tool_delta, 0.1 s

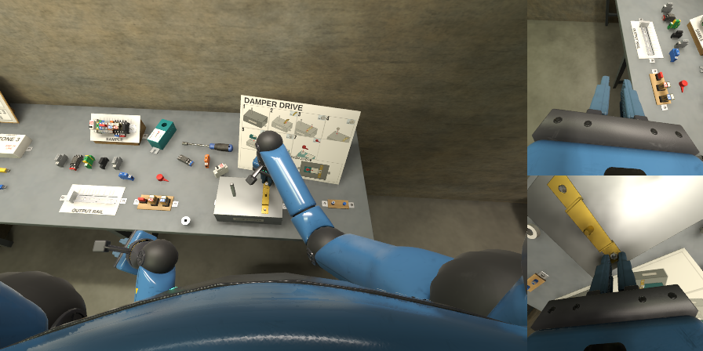R 15 784 414, 0 100 -1, -89 0 46, 14. L -386 676 147, -73 64 22, 30 1 95, 22. Base. Camera 880, 0 87 49, 100 0 0

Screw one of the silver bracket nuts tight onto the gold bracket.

R502504500500500441500 L500500500
